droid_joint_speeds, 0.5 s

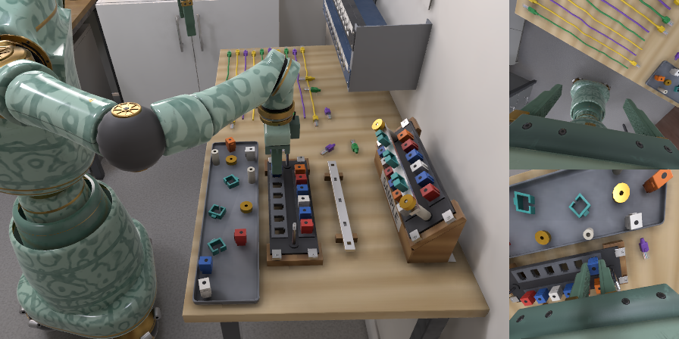R joints 108 56 -98 91 123 -102 82, 559 -346 54, 0 0 -100, 27 96 0, 16. L joints 136 21 -99 101 -94 106 -136, 457 48 228, 0 0 -100, 0 -100 0, 110. Torso joints 204. Camera 360 -968 625, 18 72 -67, 96 -27 -4

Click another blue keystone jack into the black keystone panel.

[-0.08, -0.01, 0.00, -0.03, -0.08, 0.09, -0.05, 1.00, 0.00, -0.01, 0.00, -0.01, 0.00, 0.00, -0.01, 0.00, -0.001]
